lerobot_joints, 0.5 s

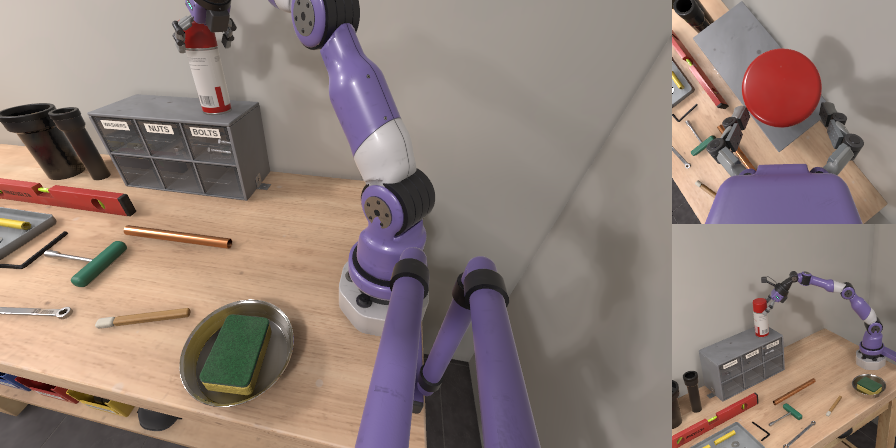R joints 36 29 47 0 60 0, 417 -300 329, 56 -40 -73, -59 -81 0, 82. Camera 17 316 418, 15 -76 -63, -98 -20 0
{"j1.pos": 35.7, "j2.pos": 29.2, "j3.pos": 47.1, "j4.pos": 0.1, "j5.pos": 60.3, "j6.pos": 0.2, "grip.pos": 100}

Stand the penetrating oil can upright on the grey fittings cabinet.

{"j1.pos": 35.6, "j2.pos": 13.1, "j3.pos": 57.5, "j4.pos": 0.3, "j5.pos": 66.1, "j6.pos": 0.1, "grip.pos": 100}
